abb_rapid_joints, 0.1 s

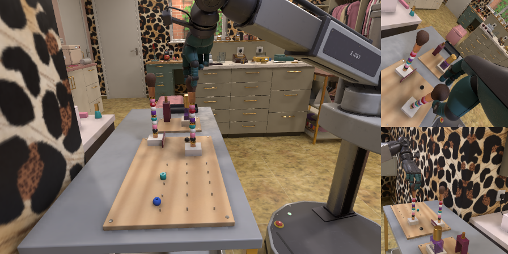R joints -10 109 171 -39 -111 88, 671 -5 221, 1 0 -100, -2 -100 0, 42, tips 15 19 122, 24 76 123, 7 76 123, -9 32 78, -18 32 69. Torso joints 525. Base. Camera 808 599 316, -20 -91 -35, -98 22 -2
MoveAbsJ [-9.9,108.6,170.9,-39.4,-111.1,87.6], vmax, fine, tool0;
g_MoveTo 41.6;
Set_thumb [15.3,19.5,121.9];
Set_index [23.9,75.7,123.1];
Set_middle [6.7,76.4,122.8];
Set_ring [-8.6,31.5,77.8];
Set_little [-17.8,32.0,69.4];
Set_torso [524.6];
Set_base [0.0,0.0,0.0];

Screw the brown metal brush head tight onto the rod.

MoveAbsJ [-9.8,109.4,148.1,-38.5,-104.9,78.0], vmax, fine, tool0;
g_MoveTo 35.2;
Set_thumb [15.3,24.5,121.4];
Set_index [23.4,71.6,123.1];
Set_middle [6.2,74.4,122.8];
Set_ring [-8.4,31.2,77.2];
Set_little [-17.6,32.2,70.1];
